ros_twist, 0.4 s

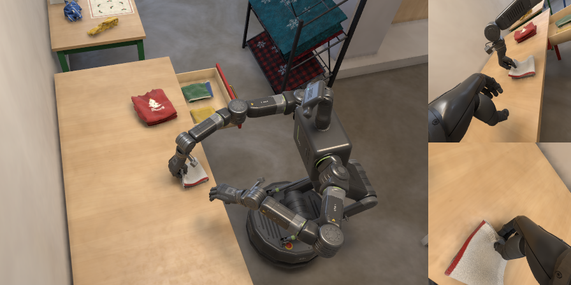R 668 -31 823, -39 -11 -92, 88 26 -40, 0, tips 16 42 123, 21 57 125, 4 56 125, -13 52 121, -28 53 109. L 535 189 933, 18 -17 -97, -71 66 -25, 40, tips 15 -20 124, 21 -74 125, 4 -74 125, -13 -75 122, -28 -77 109. Base. Camera 807 995 2383, -16 -60 -78, -98 19 6

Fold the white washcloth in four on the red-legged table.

right_twist: {linear: {x: 0.017, y: 0.004, z: -0.019}, angular: {x: -0.02, y: 0.04, z: 0.00}}
right_gripper: {position: 0.000}
right_thumb: {thumb_x: 0.000, thumb_y: 0.000, thumb_z: 0.000}
right_index: {index_x: 0.000, index_y: 0.000, index_z: 0.000}
right_middle: {middle_x: 0.000, middle_y: 0.000, middle_z: 0.000}
right_ring: {ring_x: 0.000, ring_y: 0.000, ring_z: 0.000}
right_little: {little_x: 0.000, little_y: 0.000, little_z: 0.000}
left_twist: {linear: {x: -0.001, y: 0.001, z: 0.000}, angular: {x: 0.00, y: 0.00, z: 0.00}}
left_gripper: {position: 0.040}
left_thumb: {thumb_x: 0.000, thumb_y: 0.000, thumb_z: 0.000}
left_index: {index_x: 0.000, index_y: 0.000, index_z: 0.000}
left_middle: {middle_x: 0.000, middle_y: 0.000, middle_z: 0.000}
left_ring: {ring_x: 0.000, ring_y: 0.000, ring_z: 0.000}
left_little: {little_x: 0.000, little_y: 0.000, little_z: 0.000}
cmd_vel: {linear: {x: 0.000, y: 0.000}, angular: {z: 0.000}}
